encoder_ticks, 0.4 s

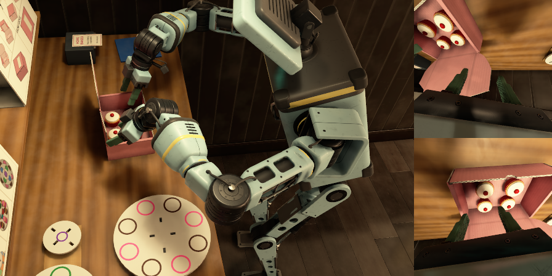R joints 104 32 -75 93 70 -81 38, 600 -122 1016, 37 18 -91, -38 93 3, 66. L joints 115 38 -86 103 63 -63 48, 616 113 1077, 63 -27 -73, 39 92 0, 66. Torso joints 447. Base. Camera 479 1030 2092, -10 -66 -74, -100 6 7
3226,2413,1199,3111,2846,1123,2476,66,3354,2483,1067,3222,2762,1326,2597,66,447,0,0,2048

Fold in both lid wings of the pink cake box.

3219,2487,1258,3049,2911,1237,2198,66,3353,2483,1066,3222,2761,1327,2597,66,448,0,0,2048
